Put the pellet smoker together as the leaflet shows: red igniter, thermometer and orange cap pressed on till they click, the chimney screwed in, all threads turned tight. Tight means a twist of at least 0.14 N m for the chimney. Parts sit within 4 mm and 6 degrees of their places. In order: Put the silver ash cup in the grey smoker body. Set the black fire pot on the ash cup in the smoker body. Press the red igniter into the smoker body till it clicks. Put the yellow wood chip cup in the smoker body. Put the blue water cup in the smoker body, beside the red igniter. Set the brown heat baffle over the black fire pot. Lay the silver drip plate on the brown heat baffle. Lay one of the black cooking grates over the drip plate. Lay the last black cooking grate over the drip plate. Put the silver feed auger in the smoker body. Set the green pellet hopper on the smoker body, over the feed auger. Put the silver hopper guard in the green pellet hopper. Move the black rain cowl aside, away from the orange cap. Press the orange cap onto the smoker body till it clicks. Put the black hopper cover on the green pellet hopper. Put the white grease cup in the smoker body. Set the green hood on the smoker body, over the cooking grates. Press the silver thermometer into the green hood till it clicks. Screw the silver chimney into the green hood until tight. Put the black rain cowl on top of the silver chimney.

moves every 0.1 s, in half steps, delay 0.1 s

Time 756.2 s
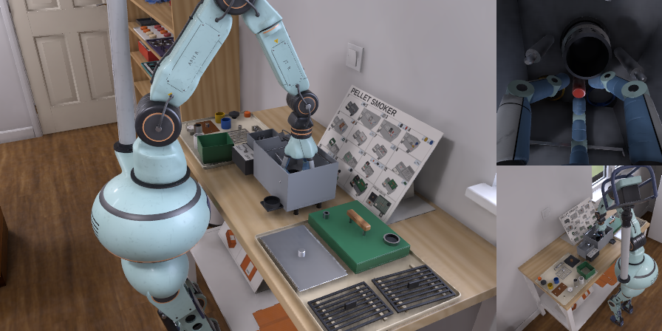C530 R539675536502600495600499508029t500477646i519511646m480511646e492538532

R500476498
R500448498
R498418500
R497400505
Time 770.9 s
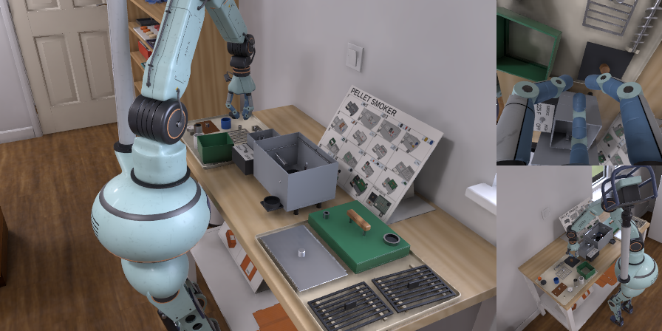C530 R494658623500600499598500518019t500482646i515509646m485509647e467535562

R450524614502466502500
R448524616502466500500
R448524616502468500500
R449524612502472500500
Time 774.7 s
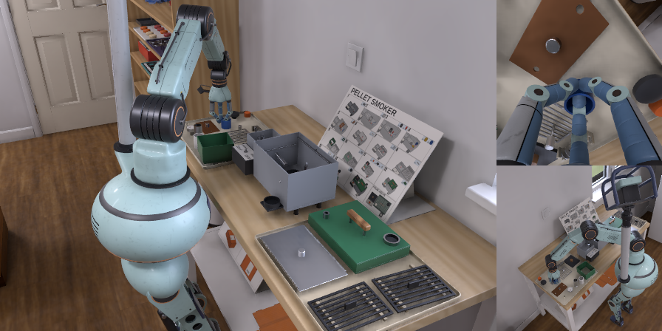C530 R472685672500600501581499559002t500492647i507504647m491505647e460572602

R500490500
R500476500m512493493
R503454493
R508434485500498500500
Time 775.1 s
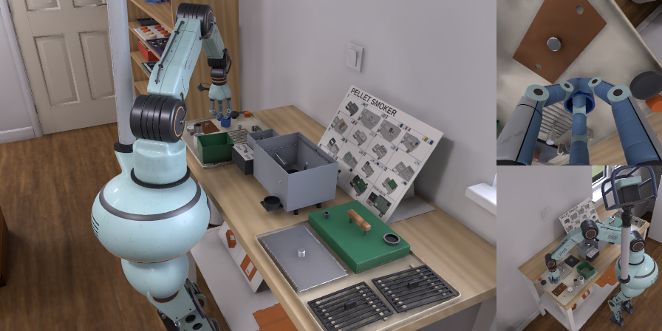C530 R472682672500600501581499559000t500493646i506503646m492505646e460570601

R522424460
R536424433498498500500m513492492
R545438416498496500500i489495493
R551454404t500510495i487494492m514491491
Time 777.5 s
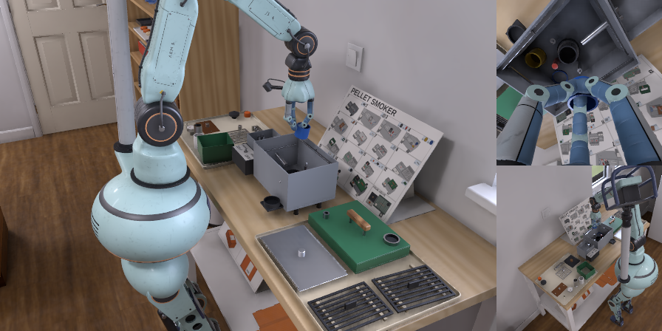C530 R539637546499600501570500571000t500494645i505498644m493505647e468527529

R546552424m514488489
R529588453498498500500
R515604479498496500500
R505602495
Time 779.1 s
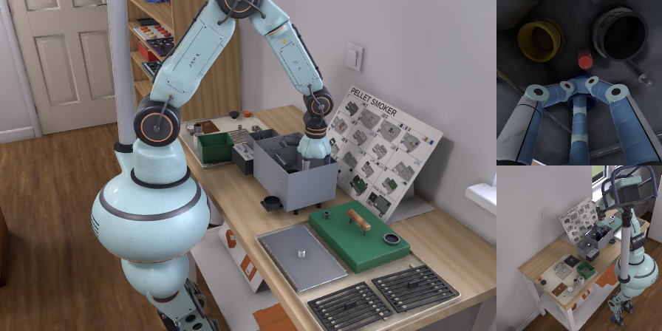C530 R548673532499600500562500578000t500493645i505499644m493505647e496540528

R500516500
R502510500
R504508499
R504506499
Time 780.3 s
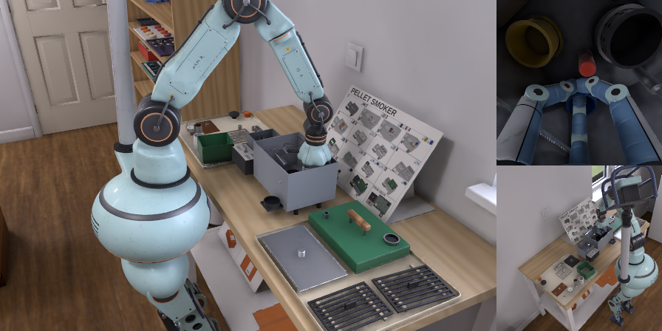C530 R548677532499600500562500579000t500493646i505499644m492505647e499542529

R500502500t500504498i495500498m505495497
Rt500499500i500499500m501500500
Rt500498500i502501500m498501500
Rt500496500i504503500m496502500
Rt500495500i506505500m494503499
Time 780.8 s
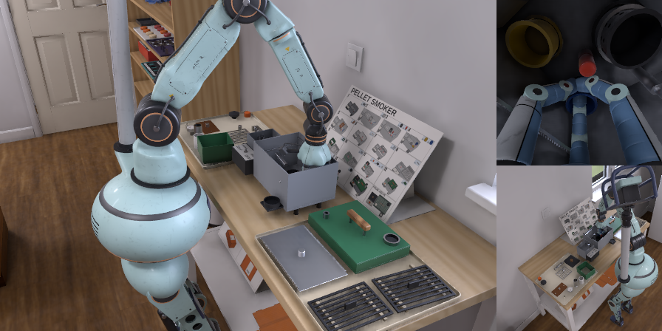C530 R548678532499600500562500579002t500490646i507499645m491506647e499543529

Rt500495500i505506501
Ri504506502m497501500
Rt500497501i503505502
hold
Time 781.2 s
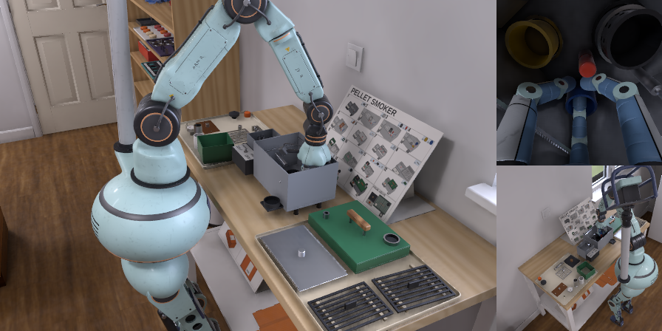C530 R548678532499600500562500579012t500486646i512505645m487508646e499543529

hold
R500472498
R500440498m499500501
R500408498
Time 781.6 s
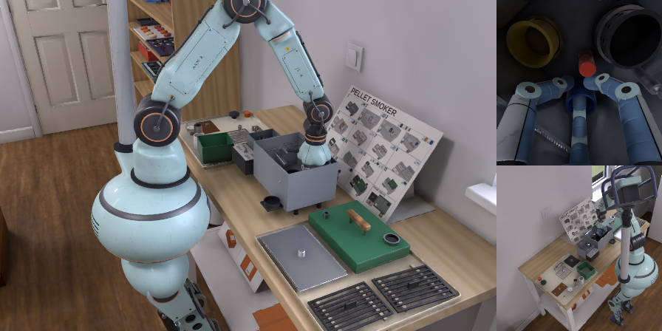C530 R548673532499600500562500579015t500484647i514507646m487508646e495539528

R498392500m499500500
R493384509
R483388523500498500500t500495499i505503500m496502499
R464420554t500492500i507505500m493504500
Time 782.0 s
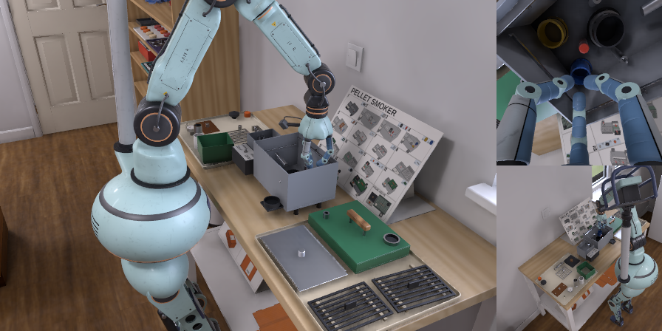C530 R547653532500600500562500579016t500484647i514507646m486508647e483532527

R447456584t500493500
R437490597
R434510602i502501500
R436522602500498502500
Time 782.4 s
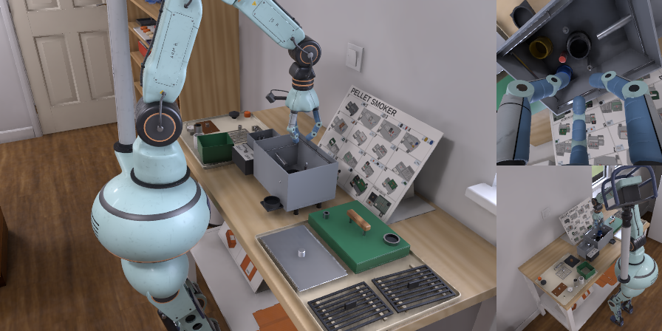C530 R535642551500600499561500579031t500476647i520512646m479512647e468527531

R436526602
R434526604
R434526602
R432528602
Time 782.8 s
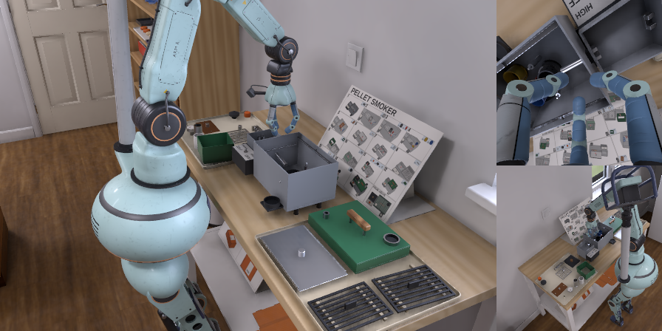C530 R521647573500600499561501579032t500476647i521512646m479512647e467527538

R434526602502498502500
R434526604
R434526602
R434526602
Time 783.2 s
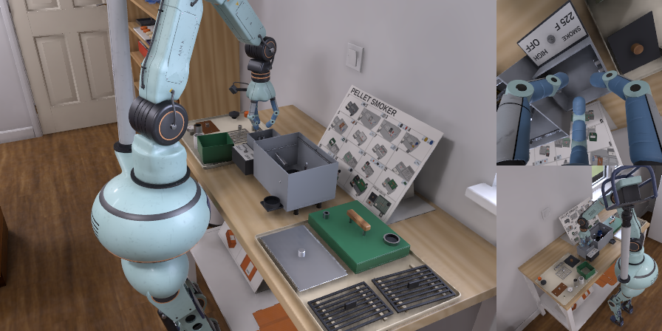C530 R509652592500600498560501580032t500476647i521512646m479512647e467529545

R432526602504498501500
R432526602
R434526602
R434526602
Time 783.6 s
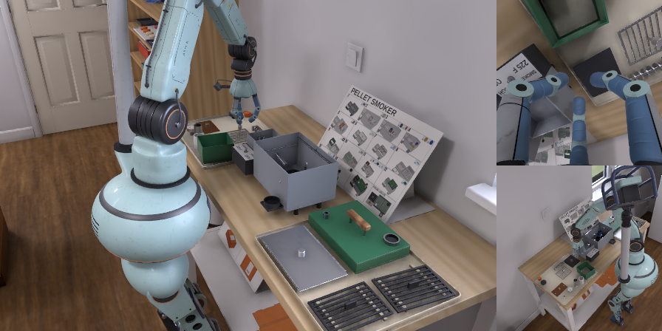C530 R493658616500600499559500580032t500476647i521512646m479512647e465535562

R432526604
R432526604502498500500
R434526602
R434528602502498502500
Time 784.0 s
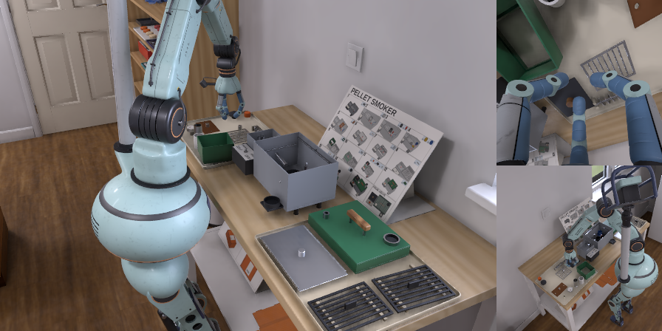C530 R479663638501600499559500581032t500476647i521512646m479512647e461543577

R434528602
R432526602
R437524596
R445522582
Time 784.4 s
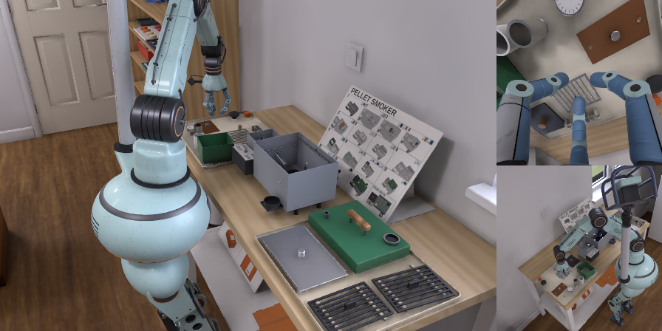C530 R466668657501600499558500581032t500476647i521512646m479512647e457552588

R459518561
R477510534
hold
hold
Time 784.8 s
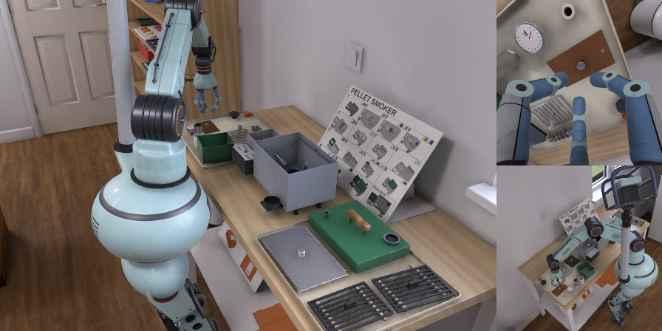C530 R458671670501600499558500581032t500476647i521512646m479512647e453562597

hold
R500520502
R500540502
R500556502
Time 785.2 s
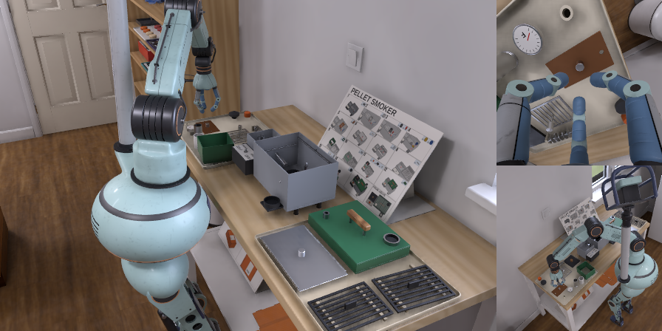C530 R457673670500600500558500581032t500476647i521512646m479512647e453562597

R502562502
R502560502
R500548500
R500530498
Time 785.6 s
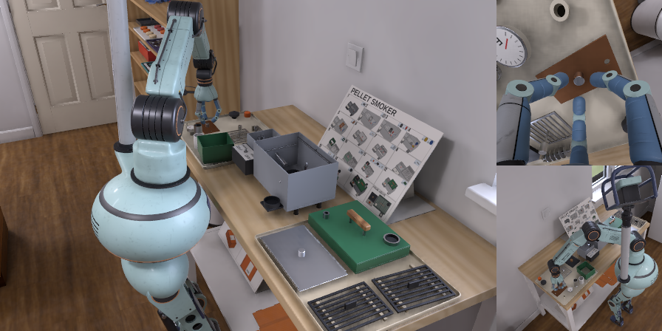C530 R458687671500600500558500581032t500476647i521512646m479512647e453571602

R500510500
hold
hold
Rt500505500i496498500m505497500
hold
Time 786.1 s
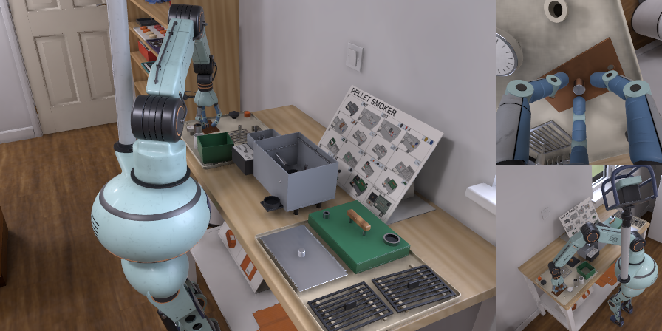C530 R458689671500600500558500581032t500476647i521512646m479512647e453571603

Rt500506500i496498500
Rt500506500i496497500m505497500
Rt500505500i496497500m505497500
Rt500505500i496497500m505497500
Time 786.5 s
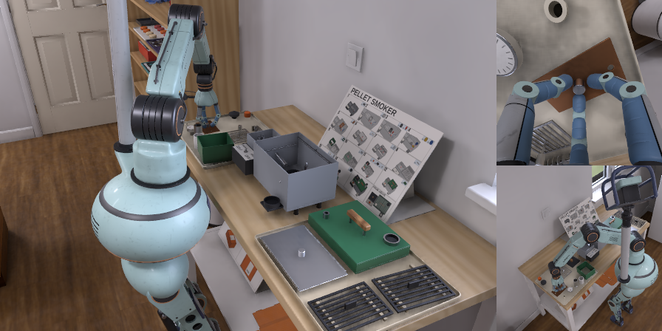C530 R458689671500600500558500581021t500483647i517510647m484509647e453571603

Rt500501500i496498500m505497500
Ri496498500m505497500
Rt500502499i499500500m502499499
Rt500510495i490494494m511494493
Rt500518490i481489487m520489486
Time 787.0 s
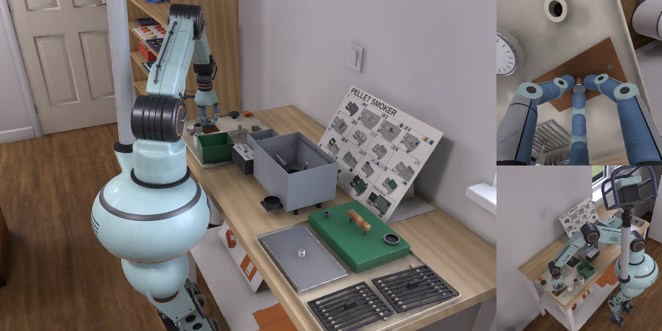C530 R458689671500600500558500581013t500484647i513507647m488506648e453571603

Rt500523487i475485481m526485480
R500494500
R500484500
R502466498500496500500
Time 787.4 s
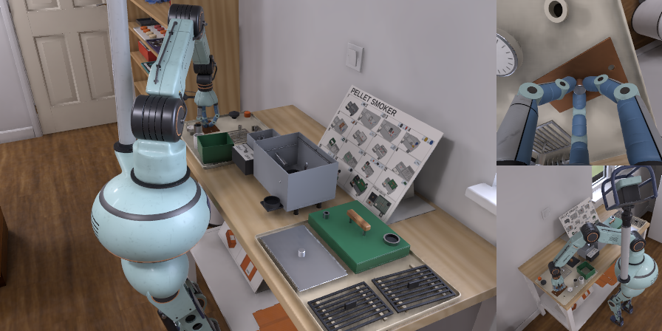C530 R458689671500600500558500581009t500487646i511507646m490506646e453571603

R505442491500490500500
R516424473500484500500
R532418448500480500500
R547428425500476500500
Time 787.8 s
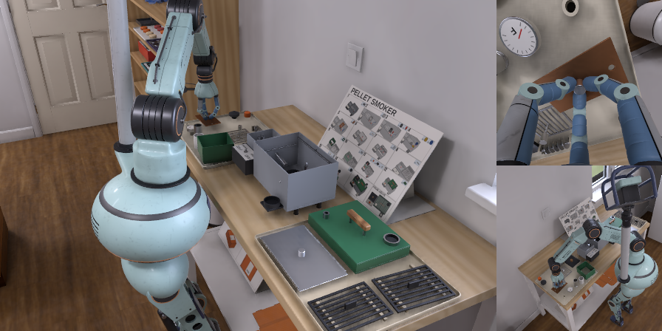C530 R459678668500600500552500585009t500487646i511507646m490506646e454563598

R558444409498472500500
R561462403498470500500
R563470401498468500500
R564472398498466500500
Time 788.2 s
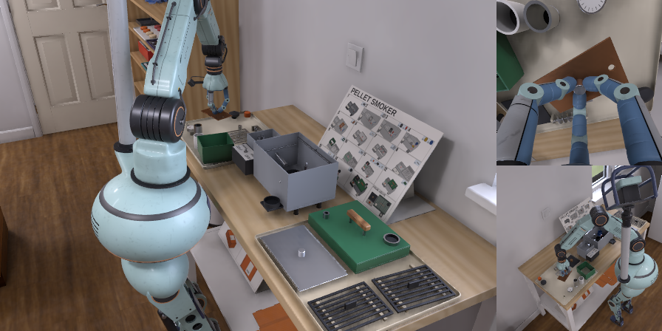C530 R472665647500600501531499595009t500487646i511507646m490506646e460544578

R564474398498464500500
R564474396498464498500
R562474399498464498500
R564474398498462498500
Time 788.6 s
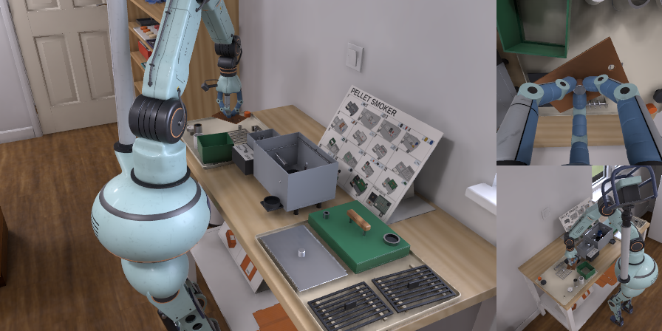C530 R485659628499600501508499600009t500487646i511507646m490506646e464537567

R566474398498460500500
R565474400498462500500
R564474398500462498500
R562474399500462498500
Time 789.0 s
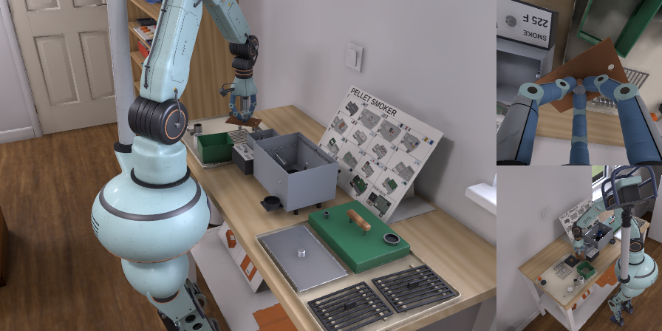C530 R498654606499600501479499598009t500487646i511507646m490506646e466531552

R564472396498462498500t500520488i477484482m524484481
R566472396498462498500
R564474398498464498500
R566474398498466498500
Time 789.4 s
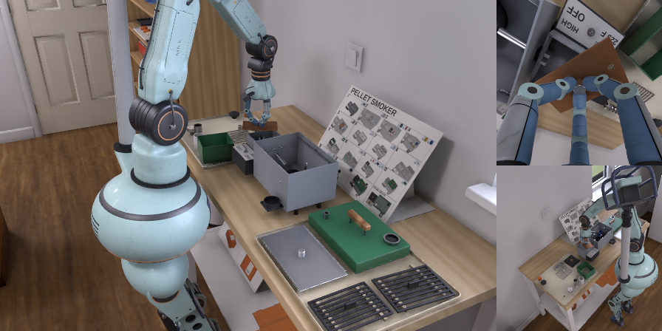C530 R512648583499600501453498588009t500487646i512507646m490506646e464527539

R566474398498466498500
R564482398498468498500
R566494396498470498500
R558522409498474498500
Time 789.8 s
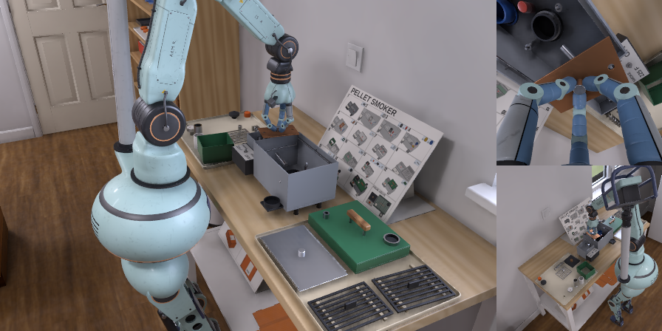C530 R526643562499600501432498573009t500487646i512507646m490506646e465526532

R544556434498476498500
R528572461498482498500
R514568484498488498500
R503546495498492498500
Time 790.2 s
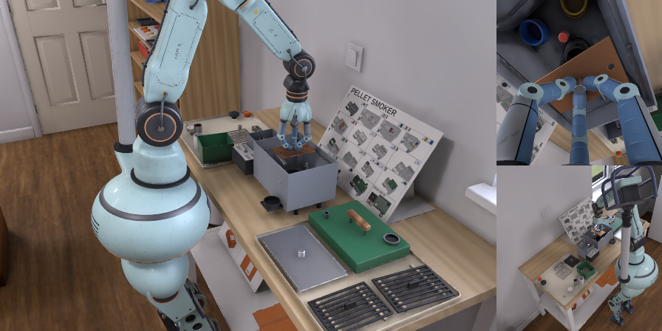C530 R535655546499600501420498560009t500487646i512507646m490506646e478530532

R498520500
hold
hold
hold
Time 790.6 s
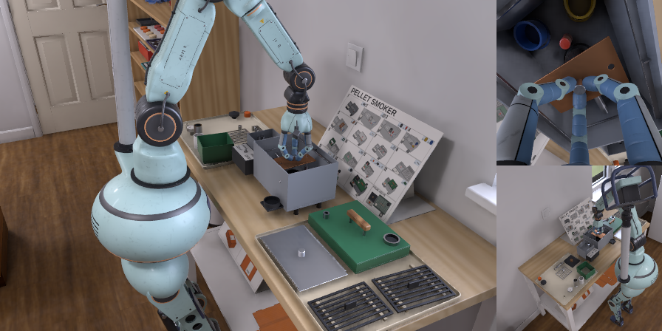C530 R535659546499600500418499557009t500487646i512507646m490506646e479531532

R500512498498506498500
R499526496497510496500m523483482
R500526498
R500518500
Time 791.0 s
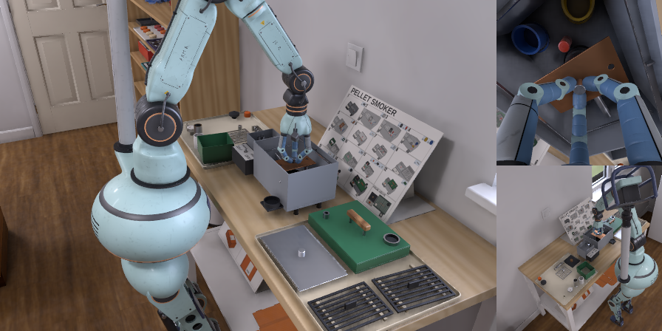C530 R535663546501600499421501561009t500487646i512507646m490506646e482532533

R498516500
R500516500
R500510500
hold
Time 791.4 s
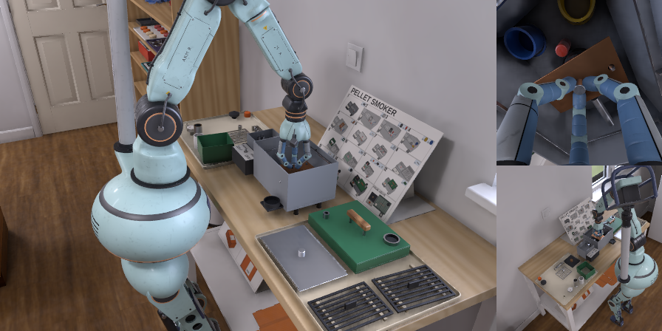C530 R535666546501600499421501561009t500487646i512506646m490506646e484533534

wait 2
Rt500516492i482487487m518487487
Rt500505498i493495497m507495497
Rt500499500i501501500m499500500
Rt500497500i503502500m497502500
Rt500496499i504503499m496503499
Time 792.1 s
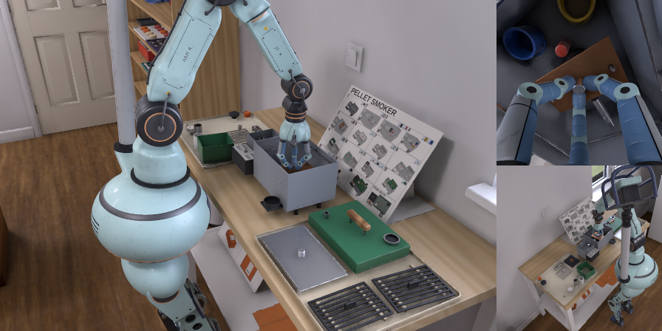C530 R535666546501600499421501561012t500485647i513507646m489506647e484533534

Rt500490500i509506500m489506500
Rt500489500i507504501m488507500
Rt500492500m492504501
Rm496503501
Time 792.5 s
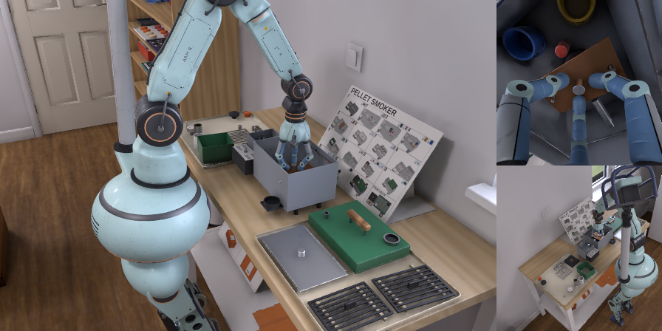C530 R535666546501600499421501561033t500474646i520511646m478512646e484534534

Rt500501500m498501501
Ri502501501
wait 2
R500484500i503501501m499500501
R500466498500502500500
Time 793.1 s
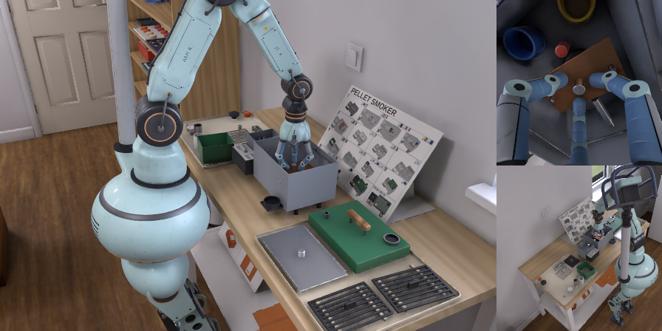C530 R535666546501600499421501561033t500475646i520512646m478513646e484533534

R500442488500510500500i501500500m501499500
R499426472500518500500i498499499m502499499
R499432441500526500500t500504499i493497498m506497498
R498450413500532500500t500499500i499500499m501499499
